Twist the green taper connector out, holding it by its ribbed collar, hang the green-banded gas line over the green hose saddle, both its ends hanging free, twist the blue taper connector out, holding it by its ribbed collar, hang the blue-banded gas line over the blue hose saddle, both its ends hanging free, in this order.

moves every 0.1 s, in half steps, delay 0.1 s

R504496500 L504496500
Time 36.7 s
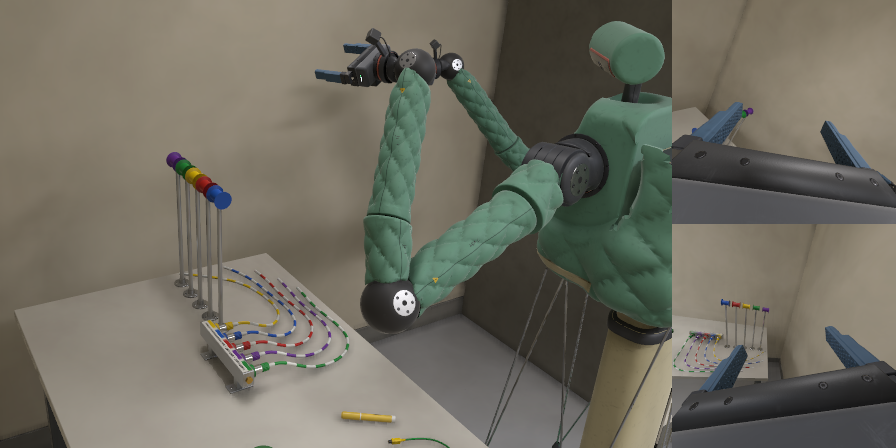C525 R550617804408507460461456581110e688703815 L501579652419507558552464577110e538675545

L502502498498498500500
L500512494498496498495
L495534488494492492500
L489554483489488489493
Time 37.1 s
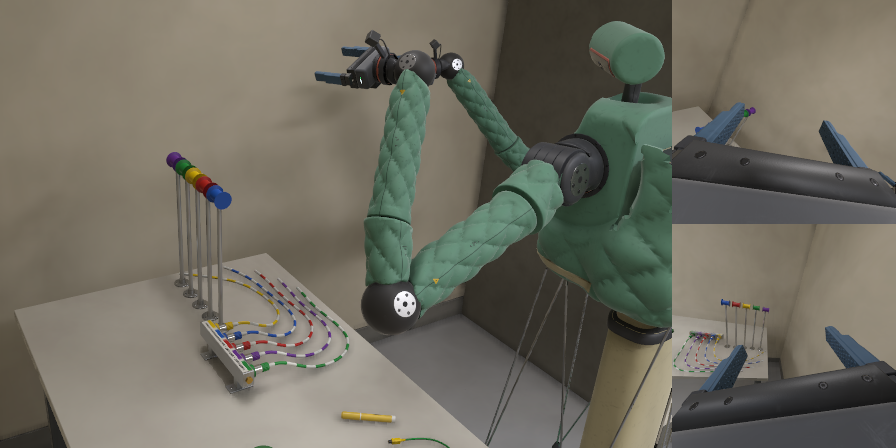C525 R550617804408507460461456581110e688703815 L500583651417510555549464580105e539677545

L485578477485482485500
L480596471483478481494
L478610467481476479500
L478614467479476477494
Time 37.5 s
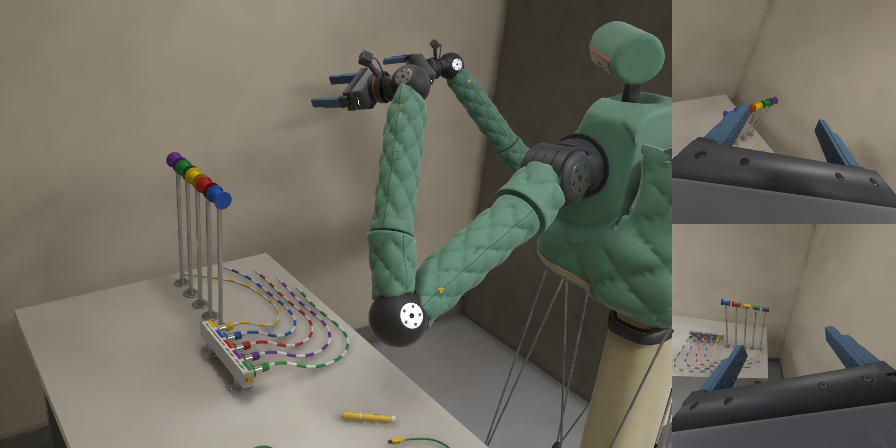C525 R550617804408507460461456581110e688703815 L495602645413526541533469589092e544684543

L480618467481474477500
L484616469481474477495
R504498500 L486614471483476477500
L488614473483478477494
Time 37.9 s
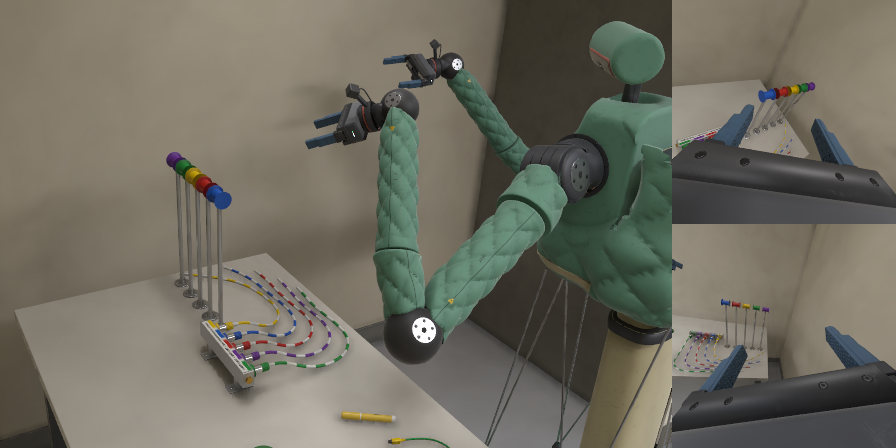C525 R550617804408507460461456581110e688703815 L491627639413544521512478597081e552690539

L490614473483478479500
L494612472485478479494
L494614472485480479500
L496614472485480481494
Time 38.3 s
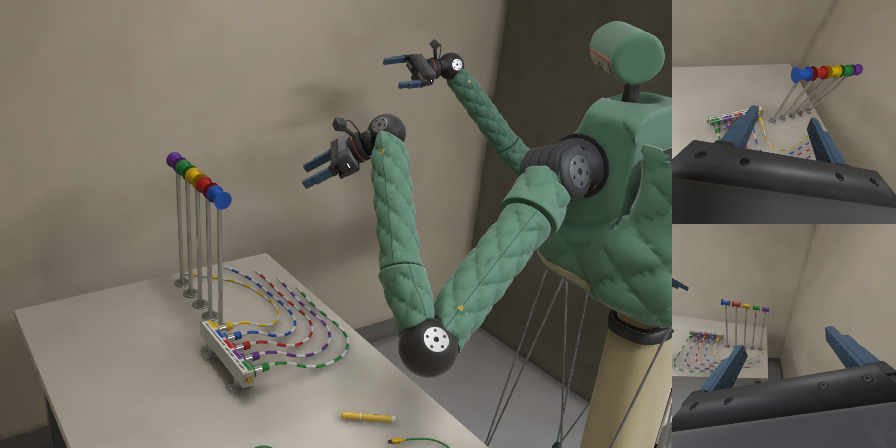C525 R550617804408507460461456581110e688703815 L488648634418557505497487599069e557693536

L496614472485480481500
L496614470485478481495
L496612470485478483500
L498610470487480485494
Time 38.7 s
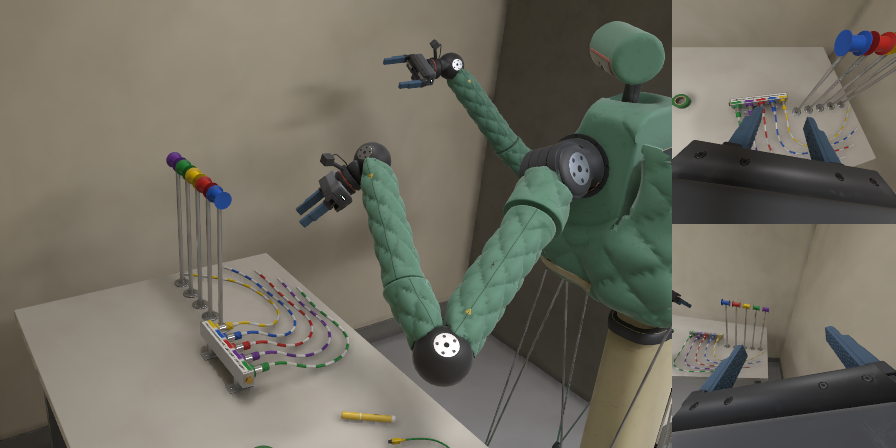C525 R550617804408507460461456581110e688703815 L487675628428567484479500598058e565696531

L498610468487480485500
L498608466485480485495
L496608464485480487500
L496610460483480487494
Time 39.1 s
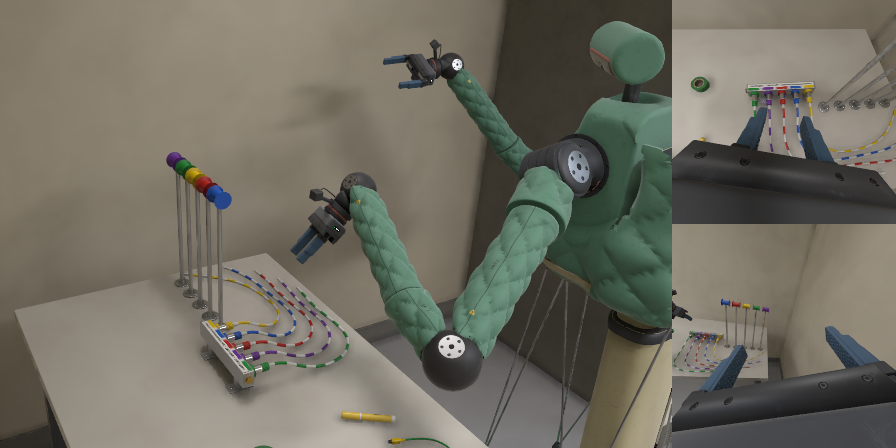C525 R550617804408507460461456581110e688703815 L485695622437572470468511594047e568696529

L495608458483480487500
L495606458483482487496
L491600456485482489500
L487600451485482489500
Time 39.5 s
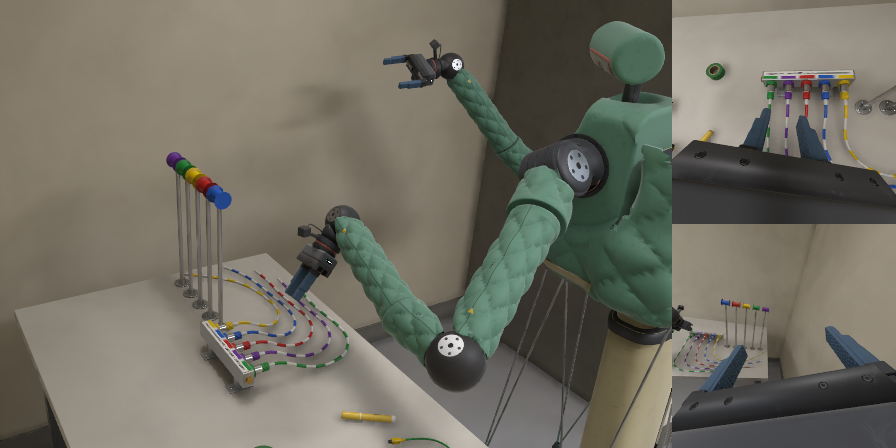C525 R550617804408507460461456581110e688703815 L484718613449572454457525587037e570695528

L481584451487486489500
L479566451489490491500e492506508
L482546459494492494500
L488528473496494496500
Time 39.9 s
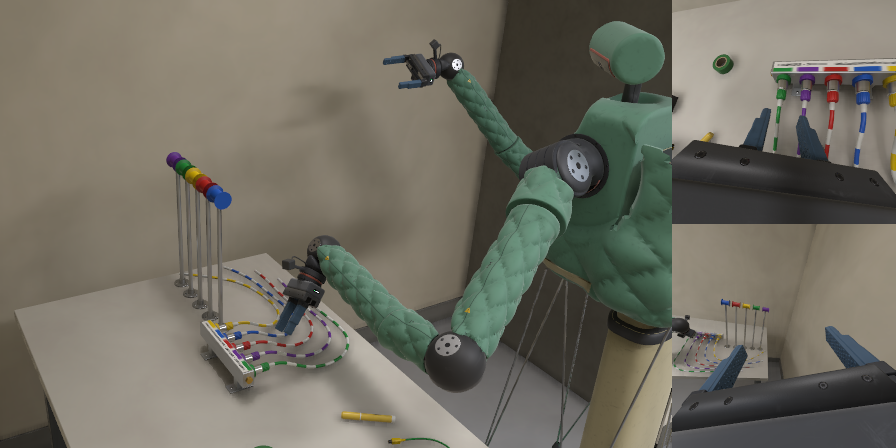C525 R550617804408507460461456581110e688703815 L479735603459571443451536579037e570695528

L495510486
hold
hold
L502496500
hold
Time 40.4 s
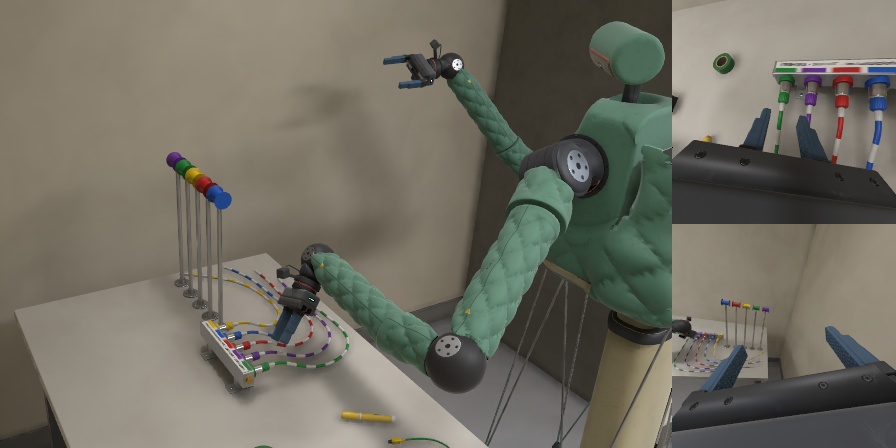C525 R550617804408507460461456581110e688703815 L478738601461571441450538578037e570696528

hold
L504494500
hold
L504494500
hold
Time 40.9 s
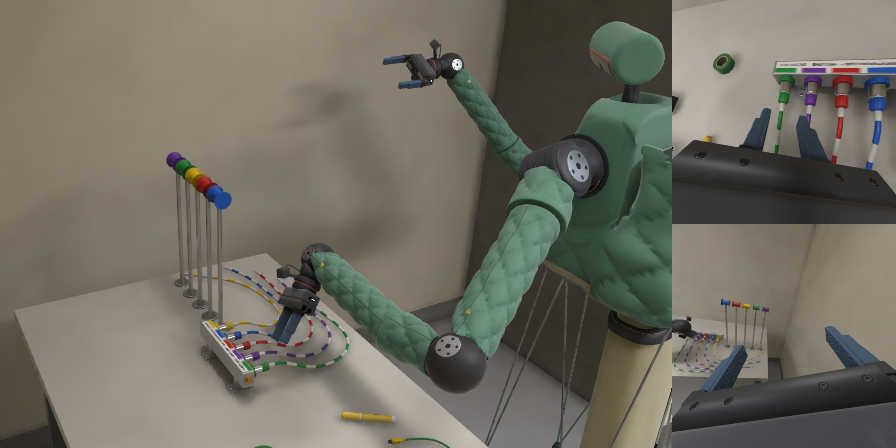C525 R550617804408507460461456581110e688703815 L478738601461571441450538578037e570696528

hold
L500502492
L495510486
L488522475500498500500
L482530467
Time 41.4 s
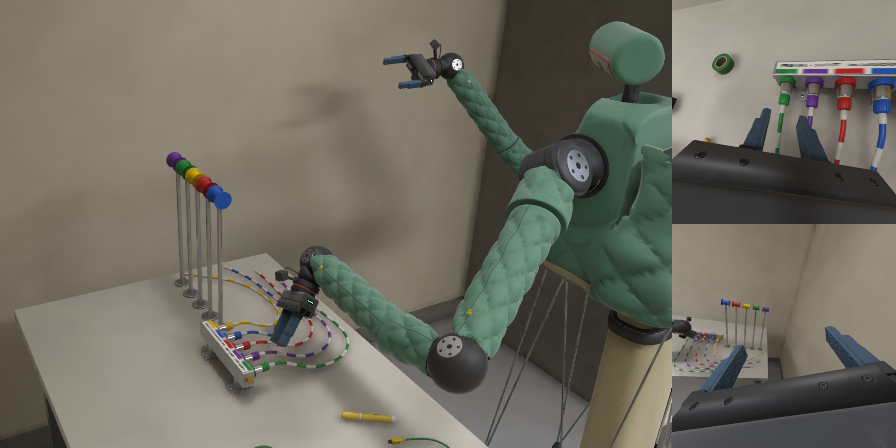C525 R550617804408507460461456581110e688703815 L477740598461571441450538578037e571696527

L480534465
L482532469502500500500
L486530473
L486528475
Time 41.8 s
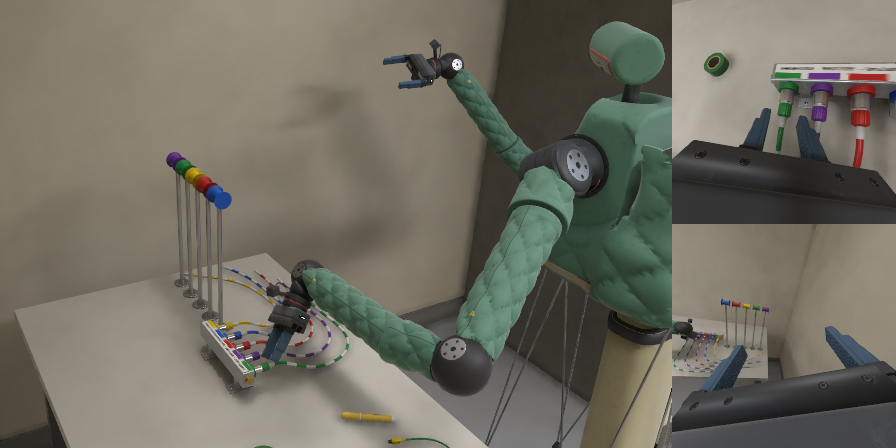C525 R550617804408507460461456581110e688703815 L472748591462571441449537578037e573697526

L489520479
L493514484
L497506490
hold
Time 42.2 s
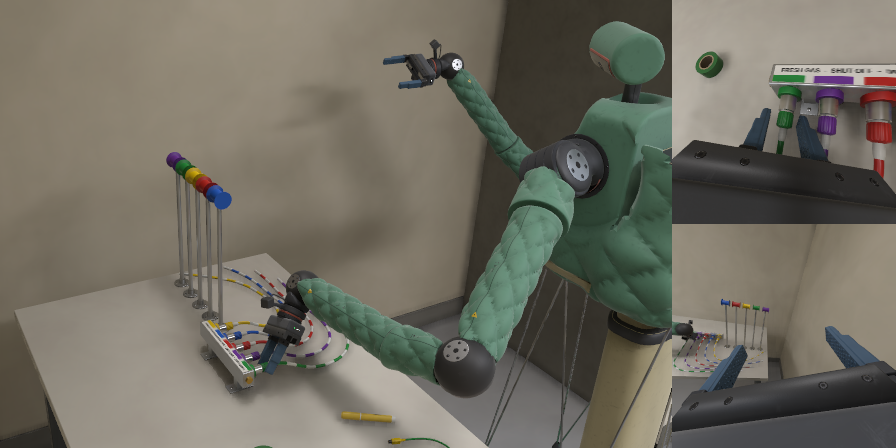C525 R550617804408507460461456581110e688703815 L470752588462571441449537578037e574697526

L502496500
L502496500500500500463
hold
hold
L504496500
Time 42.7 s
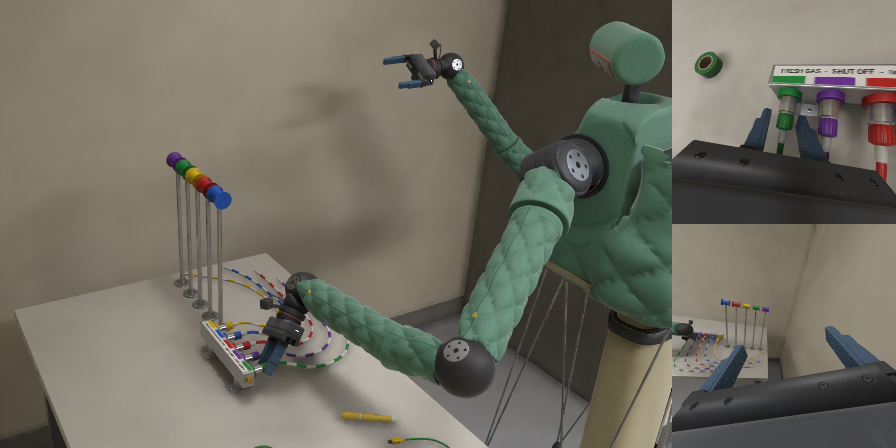C525 R550617804408507460461456581110e688703815 L470752588462571441450537578024e574697526

hold
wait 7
L504496500502500504500
L504496500508500506500
L504496502517500511500
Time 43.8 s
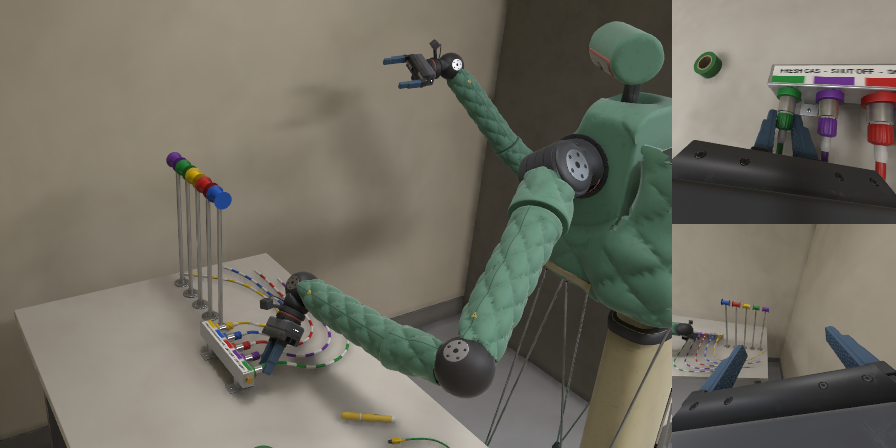C525 R550617804408507460461456581110e688703815 L470752588462571441450537578021e574697526

L502496502525500517500
L502496502531500520500
L502494502531500520500e562546500
R502498500 L502494502531500520500
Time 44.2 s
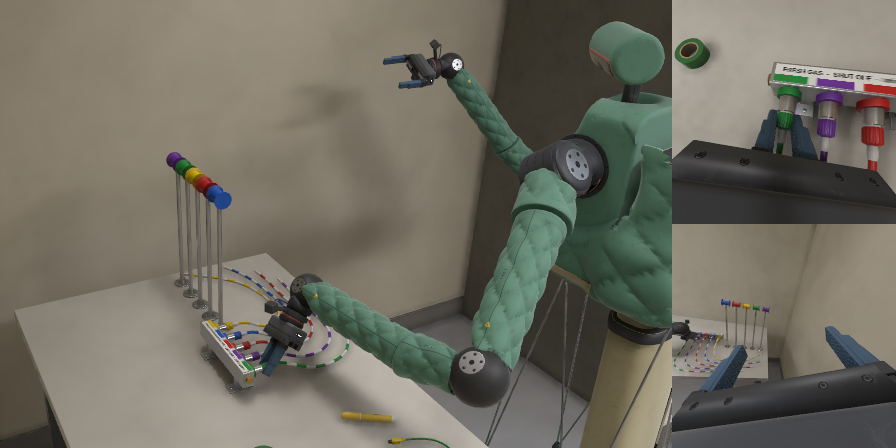C525 R550617804409507460461456581110e688703815 L470753588455575452446520582020e583702524

L502492504531500522500
L502490502532498524500
L502490502532498524500
L502490502532498524500
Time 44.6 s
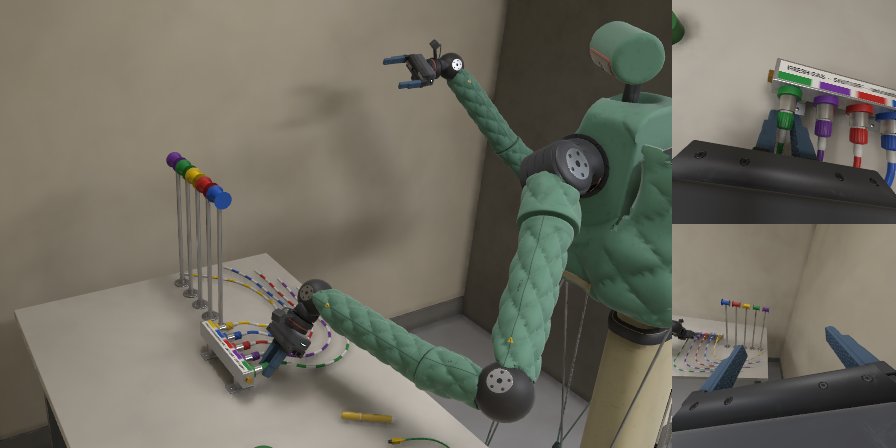C525 R549617804408507460461456581110e688703815 L469753589445578469446495584018e597710524

R506496500 L502488502532498524500
L504488502529498522500
L506488502527498520500
L508490502521498515500
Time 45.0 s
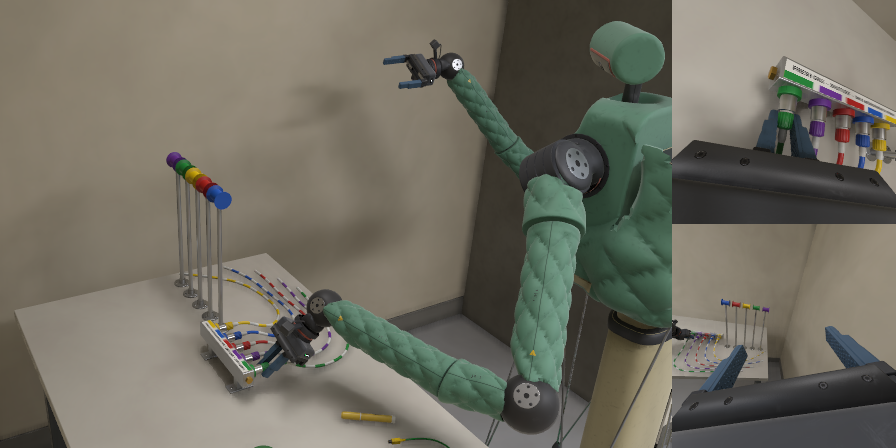C525 R550617804408507460461456581110e688703815 L469753590433573488449466579018e612719526

L508490502515498511500
hold
hold
L508490500502498504500
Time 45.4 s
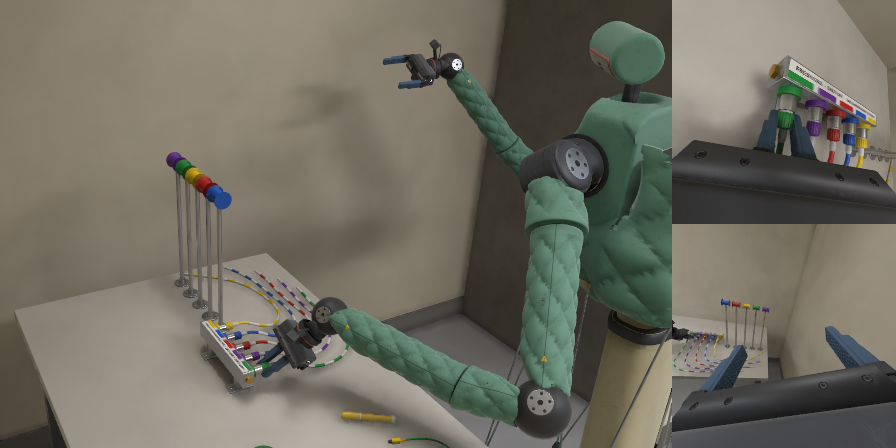C525 R549617804409507460461456581110e688703815 L469753590428570494451456576018e616721527

L508490500506498506500e513520515
L508490500513498509500e523526519
L508490500517498513500
L508490500517498511500
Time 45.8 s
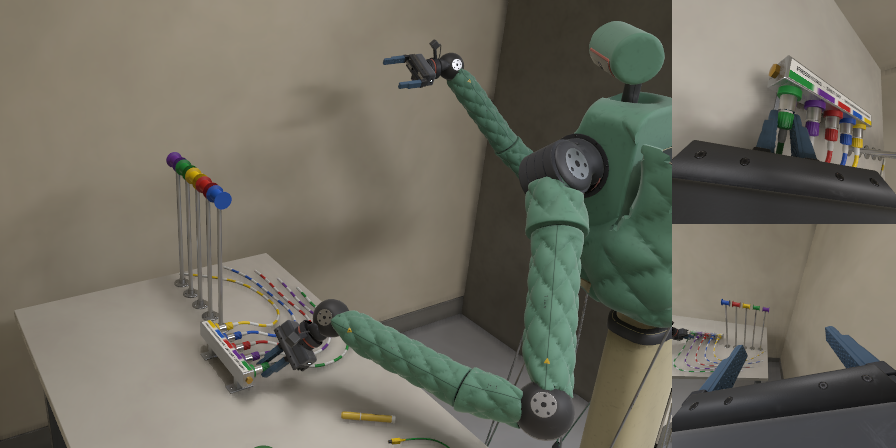C525 R550617804409507460461456581110e688703815 L468752591426568497453451574018e619724529

L510490499510498507500
hold
hold
L504492496500498502500
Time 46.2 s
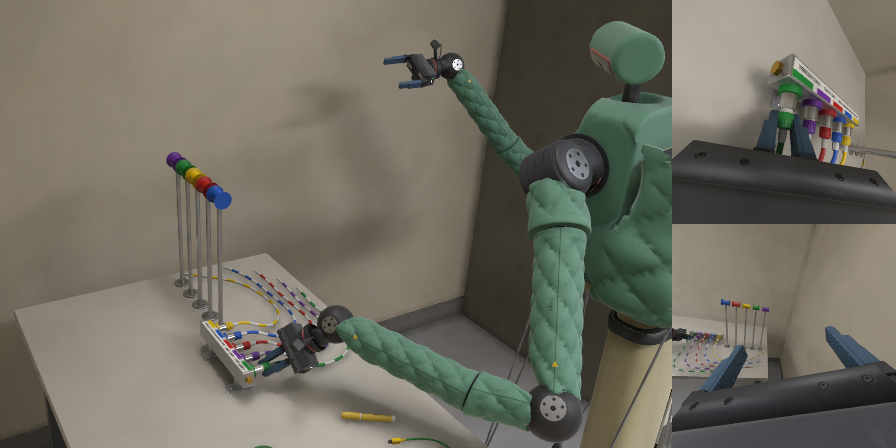C525 R550617804408507460461456581110e688703815 L469752591423564503455443569018e623726531

hold
L506492498
L514492501
L522490507
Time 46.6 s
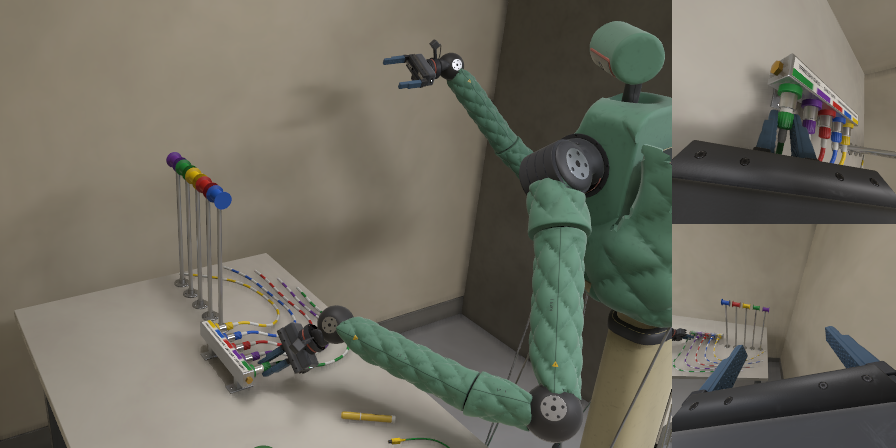C525 R550617804409507460461456581110e688703815 L469752591423563503455443569018e623726531

L531484514496498500500
L535474518492498496500
L531454520483500491500
L521436519477500485500e441470480
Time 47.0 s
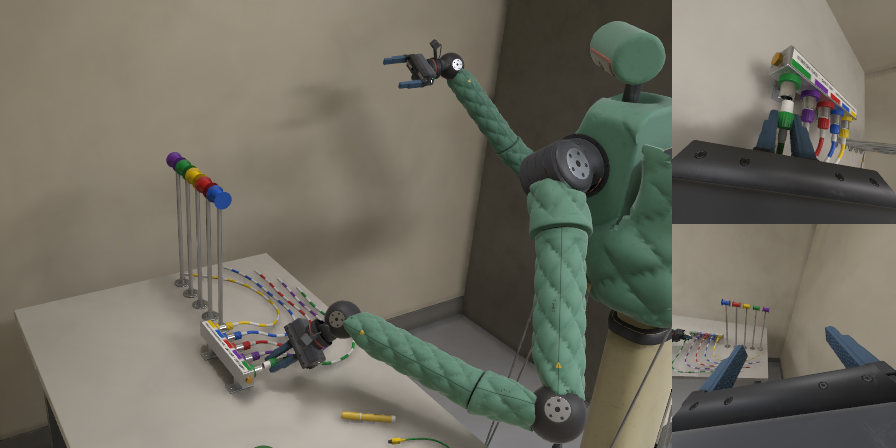C525 R550617804409507460461456581110e688703815 L474750594423564500454445570018e626727531

R500498500 L517418521471500482500e414456475
L519408523467500480500e398446474
L518396525467502480500e384436475
R506496500 L514390529471502482500
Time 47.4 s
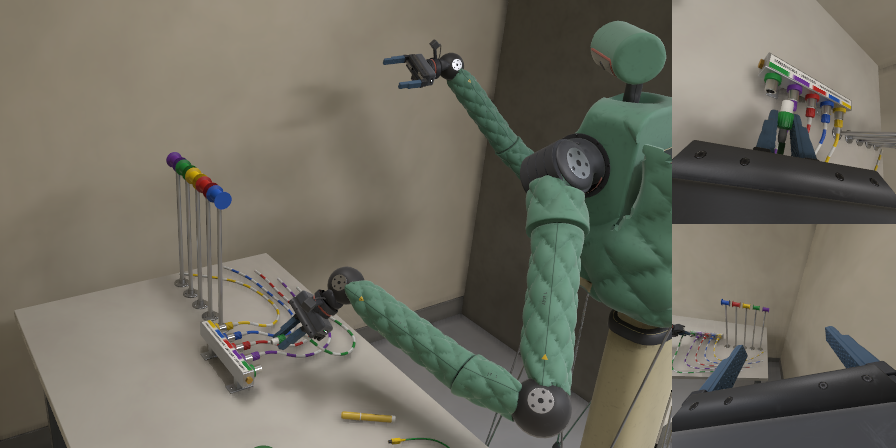C525 R549617804409507460461456581110e687703815 L478733599432572486449467580018e607715524

L506384534475504485500
L498384536481508489500
L488382539488510493500
L482386541492512496500
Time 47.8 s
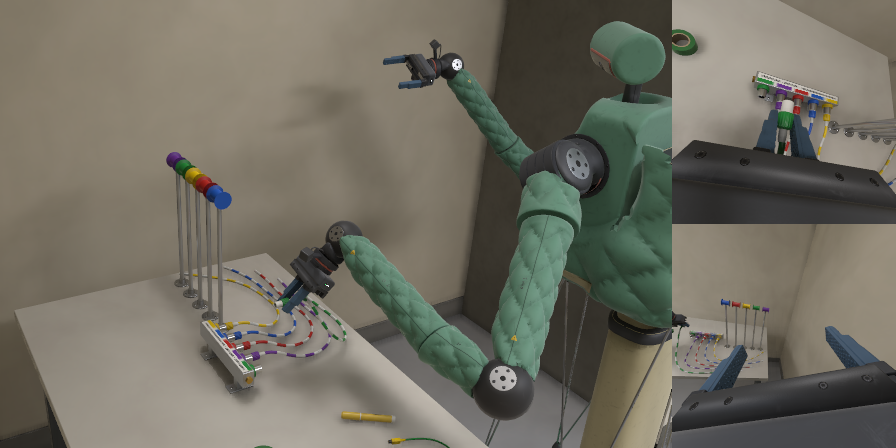C525 R550617804408507460461456581110e688703815 L479711605438575477450485585018e586703523

L481384543494512498500
L481386543496512498500
L480386541496512498500
L480386541494514498500
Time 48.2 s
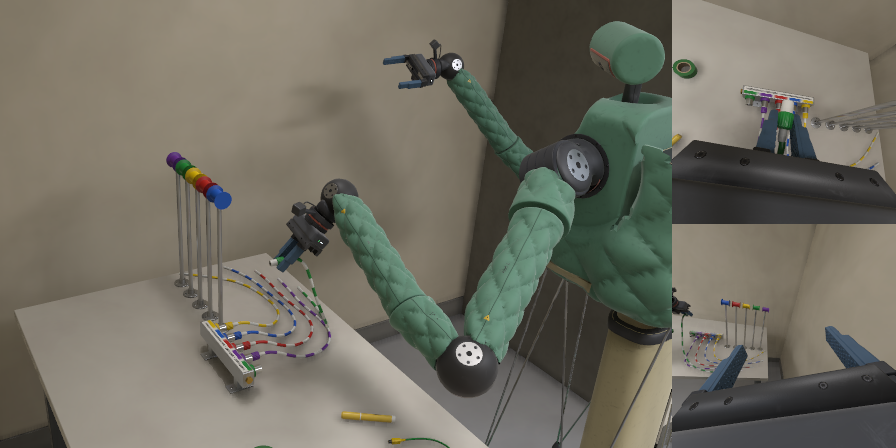C525 R550617804408507460461456581110e688703815 L475691613437575479456489589018e573695525

L480386541494512498500
L482388541496512498500
L482386541496512498500
L482388539496512498500
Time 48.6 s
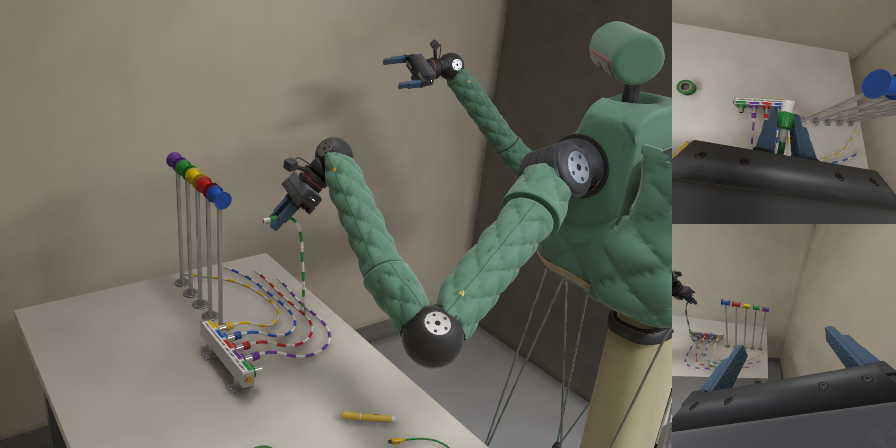C525 R550617804408507460461456581110e688703815 L470666623437575482465493594018e552678531

L480386541496512498500
L482388541496512498500
L484394537496512498500
L488406531496510498500
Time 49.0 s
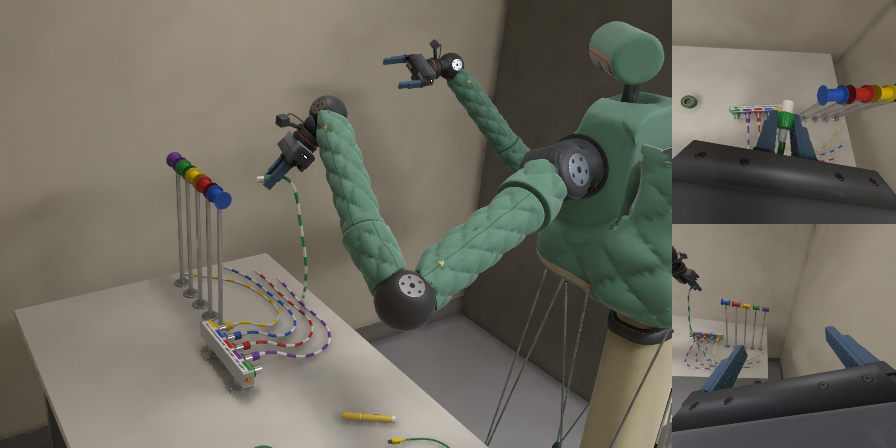C525 R550617804408507460461456581110e688703815 L465644631437576485473497596018e539660537

L491422523496508500500
L497438514498506500500
L500446506500504500500
L502446504500504500500
